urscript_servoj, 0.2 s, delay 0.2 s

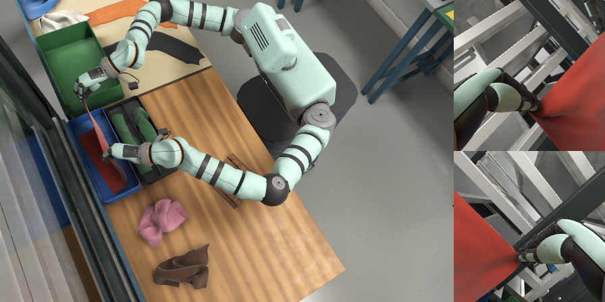R joints 110 62 -61 88 61 -75 81, 773 -174 1005, 55 -1 -84, 84 0 55, 0, tips 15 38 105, 19 44 106, 5 36 104. L joints 117 56 -73 81 66 -37 59, 774 45 1006, 52 -34 -79, -71 34 -62, 0, tips 11 -40 104, 18 -39 104, 3 -41 107. Torso joints 71. Base. Camera 741 506 1938, -27 -31 -91, -87 49 8
servoj([1.9233, 1.0735, -1.0611, 1.5410, 1.0670, -1.3138, 1.4207]) # right
rq_move(255) # right
set_thumb([0.015, 0.038, 0.105]) # right
set_index([0.019, 0.044, 0.106]) # right
set_middle([0.005, 0.036, 0.104]) # right
servoj([2.0421, 0.9710, -1.2737, 1.4071, 1.1538, -0.6526, 1.0382]) # left
rq_move(255) # left
set_thumb([0.011, -0.040, 0.104]) # left
set_index([0.018, -0.039, 0.104]) # left
set_middle([0.003, -0.041, 0.107]) # left
set_torso([0.071])
set_base([0.000, 0.000, 0.0000])

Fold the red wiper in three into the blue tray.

servoj([1.8909, 1.1030, -1.0595, 1.6215, 1.0528, -1.3406, 1.4772]) # right
set_thumb([0.015, 0.063, 0.094]) # right
set_index([0.015, 0.025, 0.097]) # right
set_middle([0.004, 0.031, 0.101]) # right
servoj([2.0029, 1.0000, -1.2521, 1.4957, 1.0765, -0.6838, 1.1272]) # left
set_thumb([0.015, -0.062, 0.095]) # left
set_index([0.015, -0.025, 0.098]) # left
set_middle([0.004, -0.031, 0.101]) # left
